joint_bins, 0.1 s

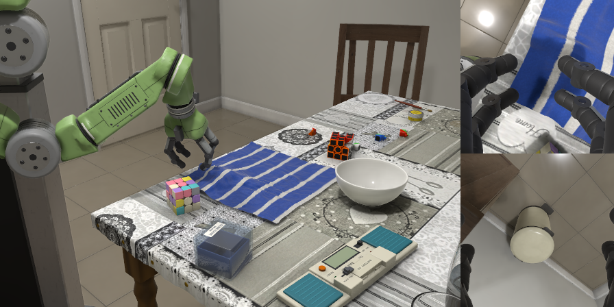R joints -20 49 45 18 121 147 50, 634 1 135, 0 0 -100, 0 100 0, 126, tips 18 -74 147, 18 74 147, -18 74 147, -18 -74 147. L joints 106 -54 93 83 110 138 -93, -80 494 54, -35 12 -93, 30 95 1, 36, tips 18 26 147, 18 -26 147, -18 -26 147, -18 26 146. Torso joints 542. Camera 924 560 517, -91 2 -41, 3 100 -1

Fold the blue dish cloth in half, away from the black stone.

128 128 128 128 128 128 128 255 128 128 128 128 128 128 128 128 128 128 128 128 129 128 122 132 131 123 132 72 128 128 128 128 128 128 128 128 128 128 128 128 128
